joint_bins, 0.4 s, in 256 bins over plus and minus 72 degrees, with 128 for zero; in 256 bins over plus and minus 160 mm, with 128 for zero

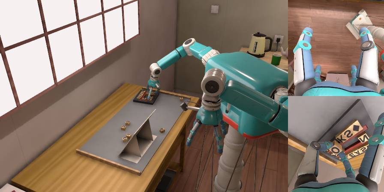R joints -37 83 5 92 71 -57 41, 198 -711 66, 1 -23 -97, 73 -66 17, 22, tips 0 -19 123, 99 0 106, 0 17 124, -98 0 106. L joints 94 68 -59 88 -74 112 -45, 464 318 461, 0 0 -100, 0 -100 0, 126, tips 0 73 123, 73 0 123, 0 -73 123, -73 0 123. Torso joints 529. Base. Camera 941 907 1043, -33 -80 -49, -92 39 -2

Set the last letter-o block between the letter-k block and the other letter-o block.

129 127 126 128 125 129 129 16 128 128 128 128 128 128 128 128 128 128 128 128 128 128 128 128 128 128 128 255 128 128 128 128 128 128 128 128 128 128 128 128 128 128 128 128
